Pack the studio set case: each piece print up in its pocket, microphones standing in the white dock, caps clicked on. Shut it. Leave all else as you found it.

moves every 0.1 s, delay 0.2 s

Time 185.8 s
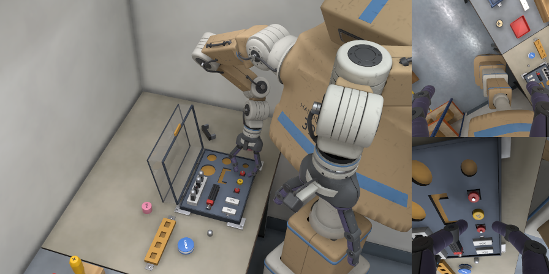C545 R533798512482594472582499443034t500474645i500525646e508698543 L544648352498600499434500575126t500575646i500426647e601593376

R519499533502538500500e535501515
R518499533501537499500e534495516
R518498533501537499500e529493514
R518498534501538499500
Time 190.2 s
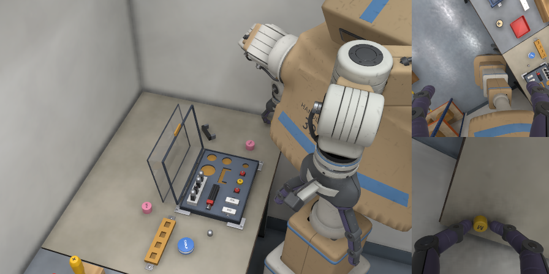C545 R566810584498597524400500492022t500481646i500520647e540696553 L544648352498600499434500575126t500575646i500426647e601594376

Rt500501499i500499499
Rt500507497i500490496
Rt500513494i500480492
Rt500518492i500474488
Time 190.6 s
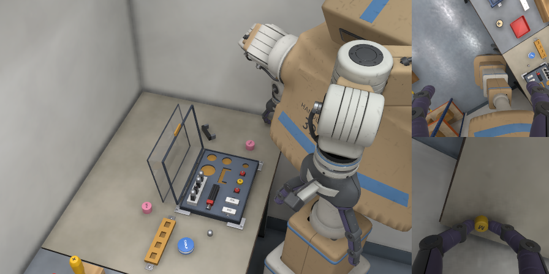C545 R566810584498597524400500492017t500484646i500518646e540696553 L544648352498600499434500575126t500575646i500426647e601594376

R501497499
R501487499i500476489
R499476497500499500500
R493470485500494500500e473482507
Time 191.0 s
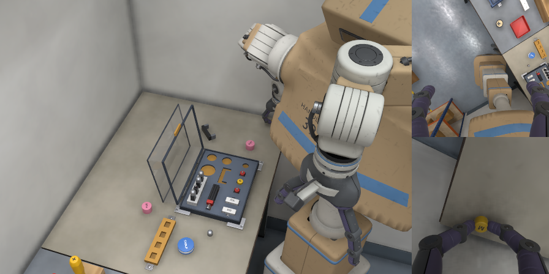C545 R566808584498597524400500492014t500485646i500516646e539695554 L544648352498600499434500575126t500575646i500426647e601594376

R485472470500489500500
R478480456500483500500
R474490449500479500500
R472496446499477500500
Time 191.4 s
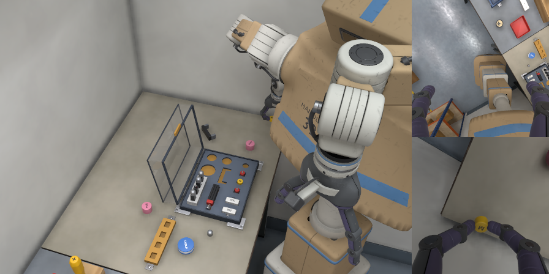C545 R561798573495597524402500478014t500485646i500516646e527689556 L544648352498600499434500575126t500575646i500426647e601593376

R472499446499477500500
R472500446499477501500
R473500446500477501500
R474500447500477501500
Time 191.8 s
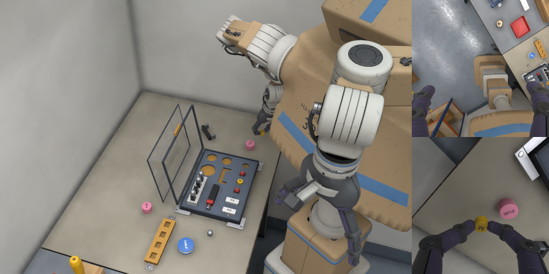C545 R549797551488597521415500448014t500485646i500516646e521690553 L544648352498600499434500575126t500575646i500426647e601594376

R474501448500478500500
R477504456499484500500
R482508465499491500500e492512489
R489513477e495512490
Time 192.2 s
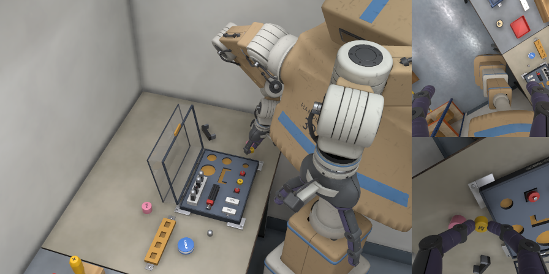C545 R538798531482597517433501426014t500485646i500516646e518695550 L543648352498600499434500575126t500575646i500426647e601594376

R496514490e499509493
R500508498500499500500
hold
R502499500500500500500
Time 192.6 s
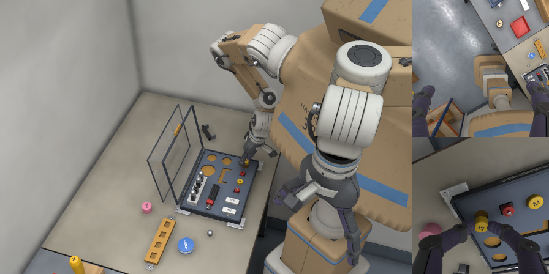C545 R535803524482597516436500423014t500485646i500516646e517699547 L543648352498600499434500575126t500575646i500426647e601593376

hold
R502499500
R502502500
R502504500
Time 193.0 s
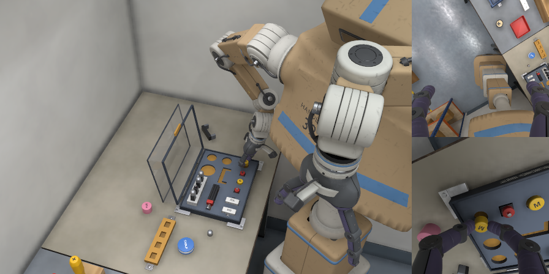C545 R535804524482597516436500423014t500485646i500516646e517699547 L543648352498600499434500575126t500575646i500426647e601594376

R502504499
R502502500
R501501500
R501501500
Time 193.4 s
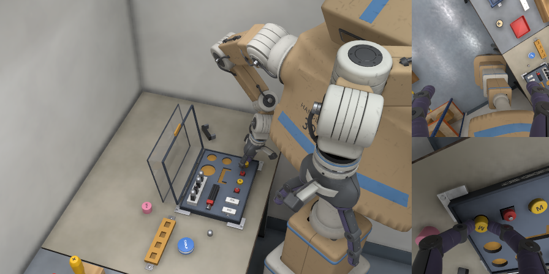C545 R535806524482597515436500423014t500485646i500516646e518700546 L543648352498600499434500575126t500575646i500426647e601594376

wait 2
Rt500512495i500481492
Rt500504499i500493498
Rt500499500i500501500
Rt500497500i500503500
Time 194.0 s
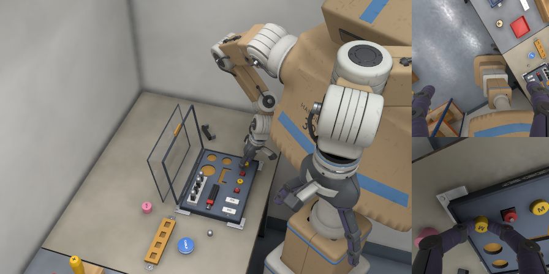C545 R535806524482597516436500423015t500485646i500517646e518700546 L543648352498600499434500575126t500575646i500426647e601594376

Rt500496500i500504500
Ri500503500
Rt500497500
Ri500502500
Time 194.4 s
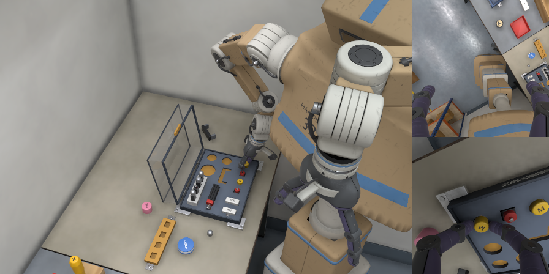C545 R535806524482597516436500423021t500482645i500520646e518700546 L543648352498600499434500575126t500575646i500426647e601594376

Rt500498500i500502500
R501497500t500498500
R501494500
R501491500t500498500i500500501
R500489501
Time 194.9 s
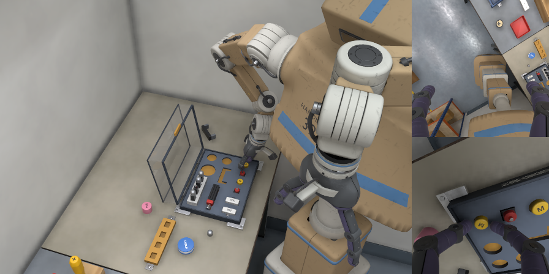C545 R535805524482597516436500423026t500480645i500522646e518700547 L543648352498600499434500575126t500575646i500426647e601594376

R496486506
R490483515
R478486529t500500501
R467491543
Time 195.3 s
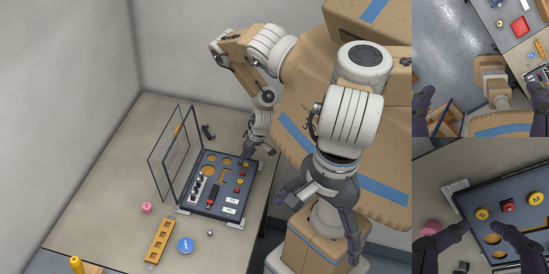C545 R533800527482597516436500423027t500478645i500522647e515695548 L544648352498600499434500575126t500575646i500426647e601594376

R460496551498505498500
R459498552495511495500
R458498555492519493500
R459498555489525491500
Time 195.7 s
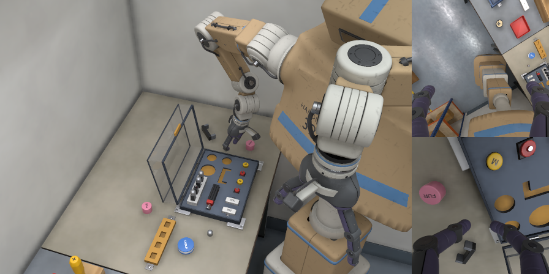C545 R517798546485598513431499428027t500478646i500522647e503680550 L543648352498600499434500575126t500575646i500426647e601594376

R464500548489524491500
R469502541491520493500
R480507527494512496500
R490510515
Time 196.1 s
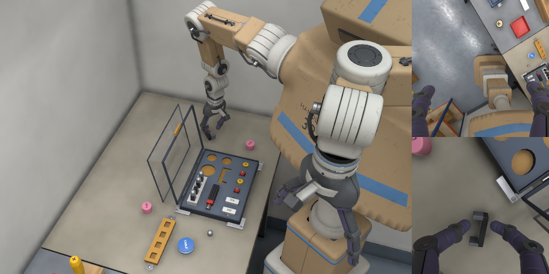C545 R502799565498600502412500453026t500478646i500522647e500675549 L543648352498600499434500575126t500575646i500426647e601593376

R497507505500501500500
hold
R501499499
R501499499
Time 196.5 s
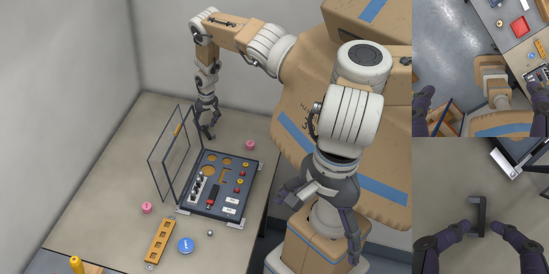C545 R499802570500600500410500457026t500478646i500522647e502679549 L544648352498600499434500575126t500575646i500426647e601593376

R501500499
R501504499
R500508499
R501511499
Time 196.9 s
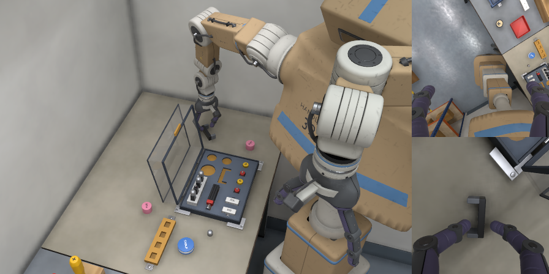C545 R499803569500600500410500457026t500478646i500522647e502680549 L543648352498600499434500575126t500575646i500426647e601593376

R501510500
R501508500
R501506500
hold
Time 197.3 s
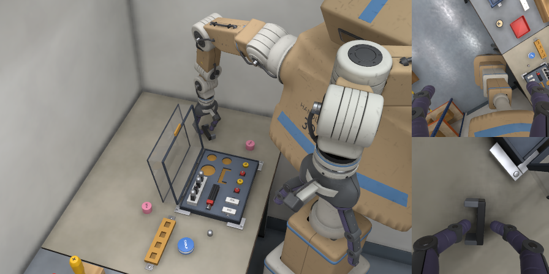C545 R499808569500600500410500457026t500478646i500522647e504685548 L543648352498600499434500575126t500575646i500426647e601593376

R502500500
hold
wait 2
Rt500506500i500494500
hold
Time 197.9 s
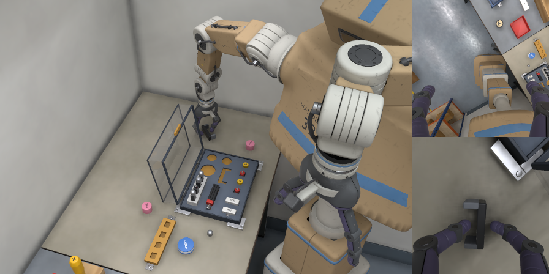C545 R499809569500600500410500457026t500478646i500522647e505686548 L543648352498600499434500575126t500575646i500426647e601593376

Rt500506500i500494500
Rt500506500i500494500
Rt500506500i500494500
Rt500506500i500494500
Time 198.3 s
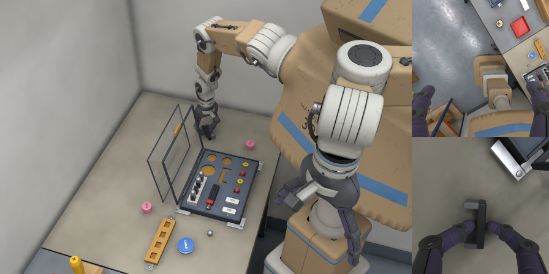C545 R499809569500600500410500457013t500486646i500515647e505686548 L543648352498600499434500575126t500575646i500426647e601593376

Rt500504498i500494497
Rt500512494i500482491
Rt500519489i500472484
Rt500521488i500470482
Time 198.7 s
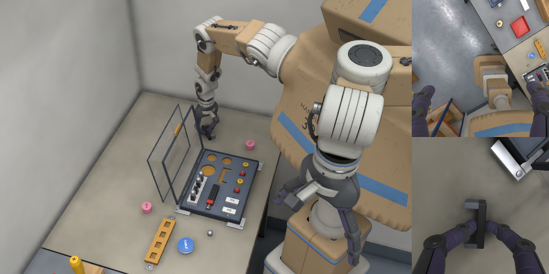C545 R499809569500600500410500457007t500489646i500512647e505686548 L543648352498600499434500575126t500575646i500426647e601593376

R501496499i500470483
R501486499500501500500t500520490
R502473499500503500500
R505458495500513500500
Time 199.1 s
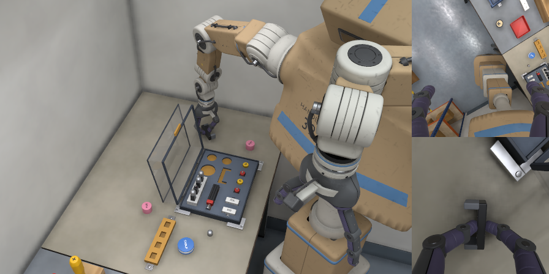C545 R499807569500600500410500457005t500490645i500512646e504684548 L543648352498600499434500575126t500575646i500426647e601593376

R509450487499523501500
R517458470499531500500
R524474455499534500500
R526487443499536500500
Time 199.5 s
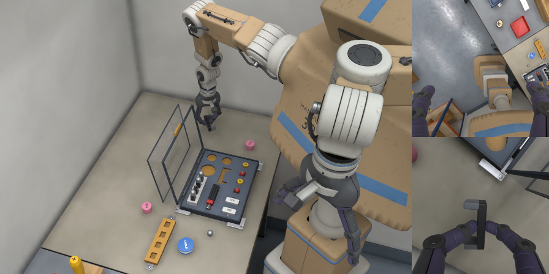C545 R502790564499600501401500483005t500490645i500512646e495667547 L543648352498600499434500575126t500575646i500426647e601593376

R523495439499534500500
R516499438499522500500
R512500437500511500500
R508504437
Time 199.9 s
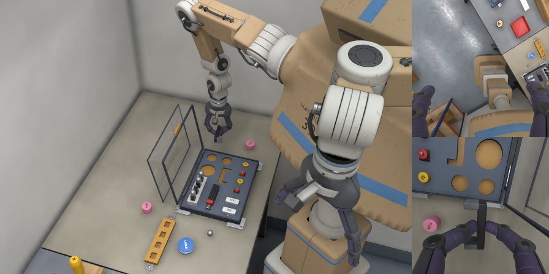C545 R511788539499600500404499527005t500490645i500512646e493664546 L543648352498600499434500575126t500575646i500426647e601593376

R505511441
R503522455499500499500
R502529473e510539495
R502528488
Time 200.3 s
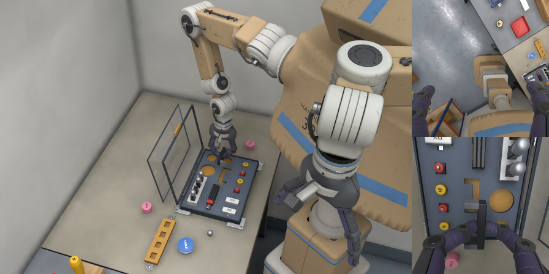C545 R513793516500600500405499531005t500490645i500512646e497676546 L543648352498600499434500575126t500575646i500426647e601593376

R501521495
R502511500
hold
hold
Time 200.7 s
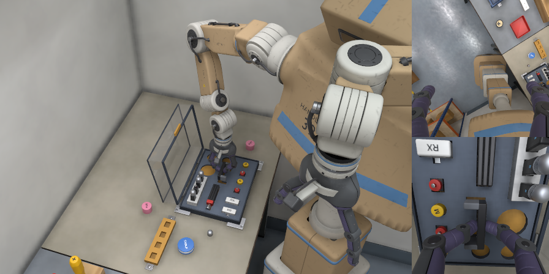C545 R513802513500600500405500531005t500490645i500512646e500686545 L543648352498600499434500575126t500575646i500426647e601593376

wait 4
R502498501
hold
hold
hold
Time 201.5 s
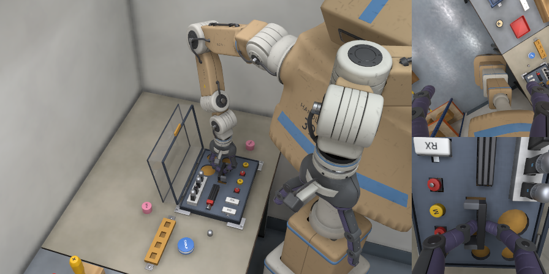C545 R513802513500600500405500531005t500490645i500512646e500685545 L543648352498600499434500575126t500575646i500426647e601593376

R501502499
R502504499
R502505499
R502504500
R501504500
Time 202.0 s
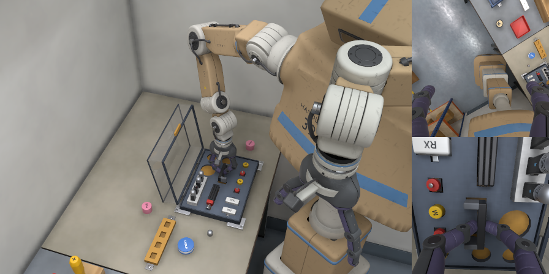C545 R513804513500600500405500531005t500490645i500512646e500687544 L543648352498600499434500575126t500575646i500426647e601593376

R501503500
hold
hold
hold
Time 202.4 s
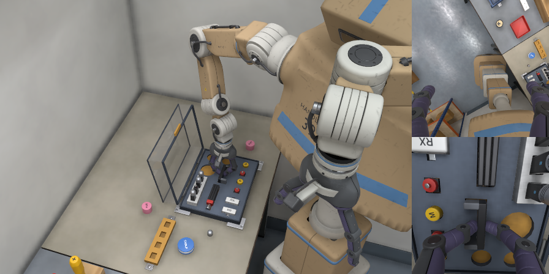C545 R513806513500600500405500531005t500490645i500512646e501688544 L543648352498600499434500575126t500575646i500426647e601593376

R501499500t500510496i500483493
Rt500499500i500499500
Rt500498500i500502500
Rt500496500i500504500
Rt500490500i500510500
